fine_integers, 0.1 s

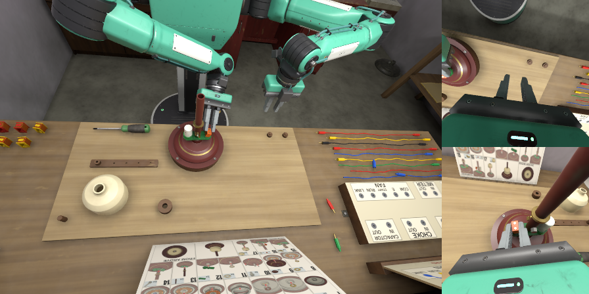R 536 37 133, 78 -16 -60, 3 -96 29, 15. L 493 246 193, 1 0 -100, 0 100 0, 26. Base. Camera 927 -46 694, -48 18 -86, 10 98 15
53625,3652,13262,25942,2236,12491,1473,49307,24621,19315,3,31331,-44,2586,0,0,0

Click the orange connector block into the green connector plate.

53695,3680,13192,26591,1566,12485,0,49309,24649,19302,4,31332,-28,2586,-4,-5,-2
